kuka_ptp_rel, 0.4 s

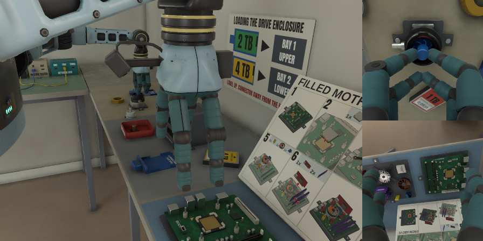R joints 148 69 -126 99 -68 106 117, 420 -375 1073, 0 0 -100, 0 100 0, 112, tips 19 -66 131, 19 66 131, -19 66 131, -19 -66 131. L joints 108 74 -113 74 -84 86 97, 474 525 888, 0 0 -100, -13 99 0, 10, tips 19 13 130, 19 -13 130, -19 -6 128, -19 5 128. Torso joints 618. Base. Camera 329 -697 1248, 24 90 -38, 97 -25 2

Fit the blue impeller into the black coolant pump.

L: PTP_REL {A1 -0.14, A2 -0.04, A3 0.01, A4 -0.01, A5 0.02, A6 -0.04, A7 0.50}
L: GRIP(0.0)
L: SET_thumb({thumb_x 0.0, thumb_y 8.3, thumb_z 3.5})
L: SET_index({index_x 0.0, index_y -13.4, index_z 6.3})
L: SET_middle({middle_x 0.0, middle_y -9.1, middle_z 4.3})
L: SET_ring({ring_x 0.0, ring_y 8.1, ring_z 4.2})
